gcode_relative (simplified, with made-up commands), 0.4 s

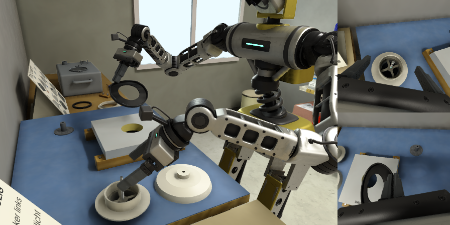R 483 -323 210, 59 18 -79, 29 -96 1, 3. L 609 127 115, 62 -41 -67, -55 -84 0, 110. Base. Camera 778 603 457, -46 -81 -37, -87 49 1

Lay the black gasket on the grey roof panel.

T1 G91 G1 X9.3 Y90.9 Z-4.4 A0.1 B0.0 C6.6 S0.1
